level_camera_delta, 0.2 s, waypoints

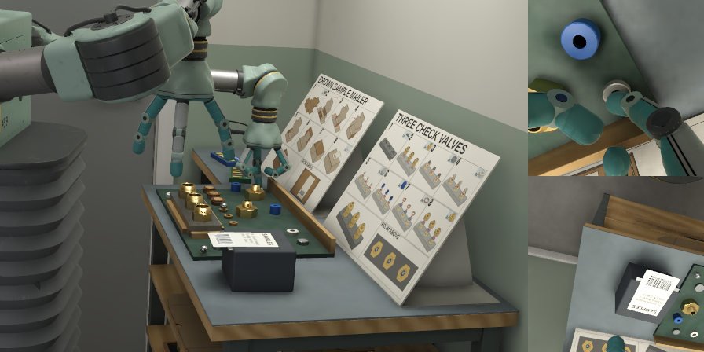R -103 316 1317, 0 100 0, 0 0 100, 142, tips 0 -82 147, 71 41 147, -71 41 147. L 28 540 2028, 0 100 0, -26 0 96, 9, tips 0 0 147, 16 -9 108, -17 -9 108. Base. Camera 572, 2 25 97, 100 -7 0

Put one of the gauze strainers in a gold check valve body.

R500500500500500500500 L498503497500500500500t500500500i500500500m500500500 B500500500
